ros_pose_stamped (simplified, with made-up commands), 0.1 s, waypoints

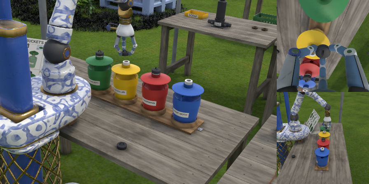R 468 -43 258, 2 0 -100, 96 -27 2, 36, tips 0 -26 146, 23 13 146, -23 13 146. Base. Camera -896 -1062 875, 74 50 -44, 58 -82 4
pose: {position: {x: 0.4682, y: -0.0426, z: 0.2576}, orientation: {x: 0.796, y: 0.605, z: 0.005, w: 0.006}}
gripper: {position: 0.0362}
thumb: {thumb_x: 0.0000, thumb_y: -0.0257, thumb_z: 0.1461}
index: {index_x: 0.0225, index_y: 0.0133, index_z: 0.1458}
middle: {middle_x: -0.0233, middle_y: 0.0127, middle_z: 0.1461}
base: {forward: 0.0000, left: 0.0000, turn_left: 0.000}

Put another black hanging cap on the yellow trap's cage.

pose: {position: {x: 0.4330, y: -0.0724, z: 0.2696}, orientation: {x: 0.797, y: 0.604, z: 0.000, w: 0.004}}
gripper: {position: 0.0218}
thumb: {thumb_x: 0.0000, thumb_y: -0.0144, thumb_z: 0.1419}
index: {index_x: 0.0095, index_y: 0.0063, index_z: 0.1398}
middle: {middle_x: -0.0093, middle_y: 0.0047, middle_z: 0.1401}
base: {forward: -0.0001, left: 0.0006, turn_left: 0.000}
